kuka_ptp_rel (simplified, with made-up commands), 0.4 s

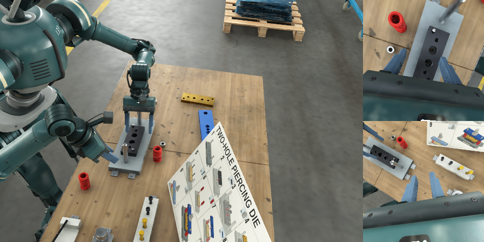R joints 52 52 -28 109 -96 93 -12, 485 -231 214, 31 44 -84, 82 -58 0, 26. L joints 57 29 -62 110 -115 84 0, 438 23 82, 15 -38 -91, -94 -35 0, 72. Torso joints 376. Base. Camera 876 -784 925, -24 71 -66, 93 37 6

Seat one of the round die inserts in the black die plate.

L: PTP_REL {A1 -0.10, A2 1.19, A3 2.86, A4 -6.26, A5 -6.64, A6 -2.93, A7 11.42}
